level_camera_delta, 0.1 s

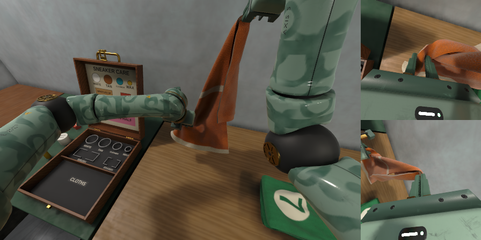R 146 26 384, 8 57 82, 16 -82 55, 3. L 10 404 456, 17 82 54, 96 0 -29, 22. Base. Head 17 40. Camera 592, 0 65 76, 100 0 0

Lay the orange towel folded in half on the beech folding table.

R500500500500500500498 L501502499500500500506
